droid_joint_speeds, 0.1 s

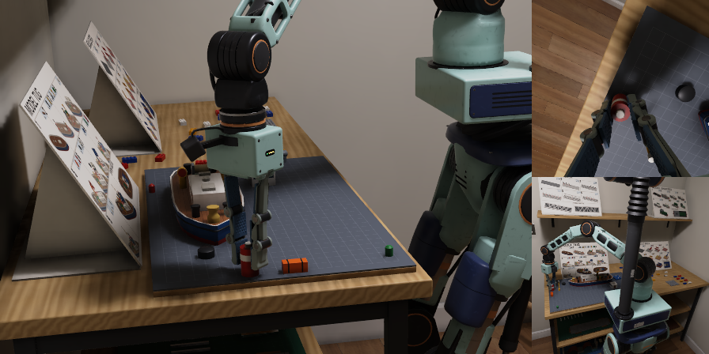R joints -32 63 17 64 -19 55 11, 510 416 867, 0 0 -100, 64 -77 0, 24. Torso joints 416. Base. Camera 646 1596 1321, -13 -95 -28, -99 15 -4

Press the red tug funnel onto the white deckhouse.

[0.02, -0.23, 0.03, 0.09, 0.04, 0.14, -0.01, 1.00, 0.001, 0.000, 0.000, 0.00]
